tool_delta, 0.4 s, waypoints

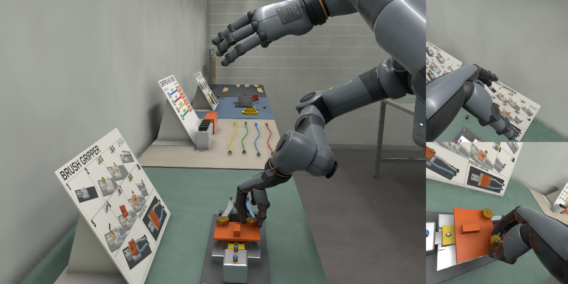R 97 426 960, 1 100 0, -69 0 72, 23, tips 16 27 124, 25 67 125, 6 66 123, -14 43 56. L 61 5 850, -48 55 68, 80 -5 60, 96, tips 17 13 122, 29 -106 123, 6 -107 125, -18 -107 121. Base. Camera 505, 0 23 97, 100 0 0

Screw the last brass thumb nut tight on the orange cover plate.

R499501499500499482506t500497500i500504500m500503500r500500500 L500501500 B500500500
